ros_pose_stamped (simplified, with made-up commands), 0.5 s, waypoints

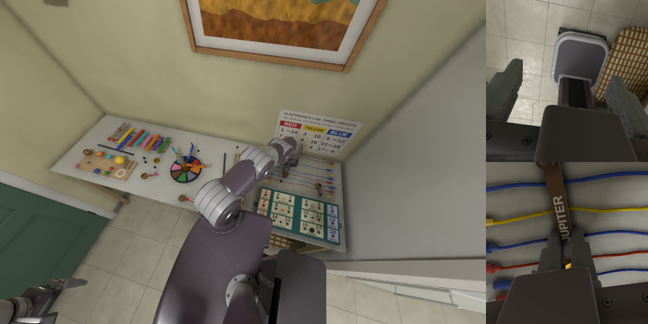R -174 -640 13, 0 0 -100, -100 -7 0, 13. L 422 159 313, 0 0 -100, 0 -100 0, 94. Base. Head -75 58. Camera -43 -69 923, 14 -51 -85, -97 -26 0
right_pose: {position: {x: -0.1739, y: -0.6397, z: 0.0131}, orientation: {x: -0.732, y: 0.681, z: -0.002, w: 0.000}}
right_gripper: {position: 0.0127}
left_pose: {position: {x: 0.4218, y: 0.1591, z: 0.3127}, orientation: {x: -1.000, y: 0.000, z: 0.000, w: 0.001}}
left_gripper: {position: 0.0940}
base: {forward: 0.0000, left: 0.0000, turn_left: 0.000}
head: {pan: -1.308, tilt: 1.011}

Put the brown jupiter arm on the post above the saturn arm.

right_pose: {position: {x: -0.1738, y: -0.6393, z: 0.0338}, orientation: {x: -0.735, y: 0.678, z: -0.002, w: 0.001}}
right_gripper: {position: 0.0000}
left_pose: {position: {x: 0.4219, y: 0.1589, z: 0.3127}, orientation: {x: -1.000, y: 0.000, z: 0.001, w: 0.001}}
base: {forward: 0.0001, left: 0.0000, turn_left: 0.000}
